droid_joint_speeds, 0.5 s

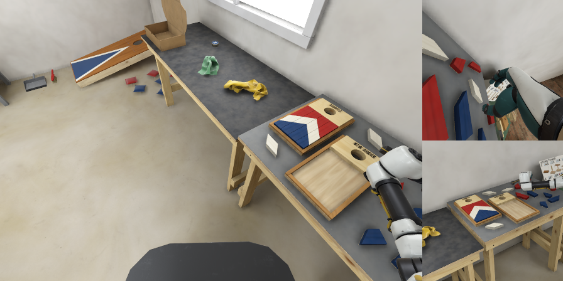R joints 7 45 66 -22 -90 72, 280 -728 112, -46 -41 -79, 7 -90 43, 55, tips 15 12 125, 24 82 125, 6 82 125, -10 40 66, -21 39 60. Torso joints 422. Base. Head -1 50. Camera 69 -8 679, 63 -1 -77, -2 -100 0

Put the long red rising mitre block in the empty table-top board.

[0.42, -0.16, -0.32, 0.37, -0.28, 0.64, 0.43, 0.000, 0.000, 0.000, 0.000, 0.000, 0.000, 0.000, 0.000, 0.000, 0.000, 0.000, 0.000, 0.000, 0.000, 0.000, 0.000, 0.000, 0.000, 0.000, 0.00, 0.00]
